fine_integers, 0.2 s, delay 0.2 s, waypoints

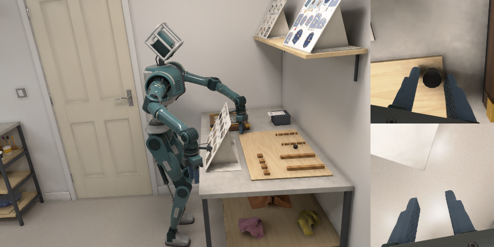R 286 -739 98, 0 -1 -100, 59 -81 1, 37. L 523 -5 32, 0 0 -100, 25 97 0, 34. Base. Camera 482 -1887 770, -17 93 -33, 98 14 -11
28636,-73934,9845,29757,9761,-47,3657,52283,-475,3236,-3967,-31150,1,3429,0,0,0

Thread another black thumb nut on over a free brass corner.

28635,-73935,9838,29759,9762,-48,3657,52297,-450,3225,-3963,-31156,2,1329,3,-16,-1
